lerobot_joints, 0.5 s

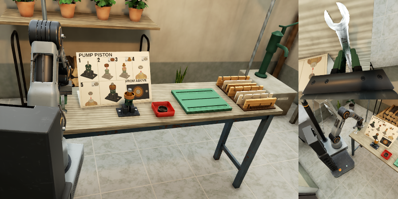R joints -8 28 112 0 41 -6, 480 59 72, -1 0 -100, -24 97 0, 18. Torso joints 467. Base. Camera -585 -261 778, 85 -10 -52, -4 -99 12
{"j1.pos": -7.9, "j2.pos": 27.8, "j3.pos": 111.5, "j4.pos": 0.2, "j5.pos": 40.9, "j6.pos": -6.0, "grip.pos": 19, "t1.pos": 467.2, "forward.pos": 0.0, "left.pos": 0.0, "turn_left.pos": 0.0}

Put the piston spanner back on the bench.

{"j1.pos": -7.0, "j2.pos": 39.0, "j3.pos": 104.0, "j4.pos": 0.2, "j5.pos": 36.8, "j6.pos": -18.2, "grip.pos": 0, "t1.pos": 467.3, "forward.pos": 0.0, "left.pos": 0.0, "turn_left.pos": 0.0}
